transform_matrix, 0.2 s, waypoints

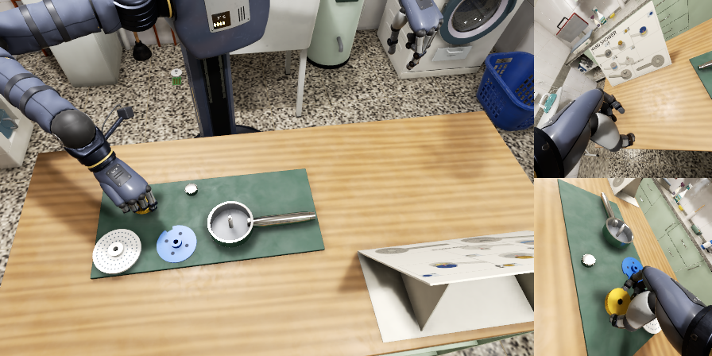R 443 -399 46, -6 -2 -100, 92 39 -6, 32, tips 15 12 125, 15 74 125, 6 44 69, -10 40 61, -21 40 55. L 519 232 268, 0 0 -100, -100 0 0, 28, tips 15 -17 125, 15 -76 125, 6 -43 75, -10 -40 66, -21 -39 59. Camera 920 -353 747, -47 29 -84, 50 87 2
right matrix: -0.388 0.920 -0.060 0.443 0.921 0.388 -0.023 -0.399 0.002 -0.064 -0.998 0.046; gripper: 0.032; thumb: 0.015 0.012 0.125; index: 0.015 0.074 0.125; middle: 0.006 0.044 0.069; ring: -0.010 0.040 0.061; little: -0.021 0.040 0.055
left matrix: 0.001 -1.000 -0.001 0.519 -1.000 -0.001 0.000 0.232 0.000 0.001 -1.000 0.268; gripper: 0.028; thumb: 0.015 -0.017 0.125; index: 0.015 -0.076 0.125; middle: 0.006 -0.043 0.075; ring: -0.010 -0.040 0.066; little: -0.021 -0.039 0.059

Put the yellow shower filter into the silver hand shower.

right matrix: -0.388 0.920 -0.060 0.450 0.922 0.387 -0.023 -0.392 0.002 -0.064 -0.998 0.081; gripper: 0.017; thumb: 0.016 0.026 0.123; index: 0.016 0.063 0.123; middle: 0.006 0.044 0.066; ring: -0.010 0.040 0.058; little: -0.021 0.040 0.054
left matrix: 0.002 -1.000 -0.001 0.519 -1.000 -0.002 0.000 0.233 0.000 0.001 -1.000 0.268; gripper: 0.027; thumb: 0.014 -0.018 0.124; index: 0.015 -0.077 0.125; little: -0.021 -0.039 0.060
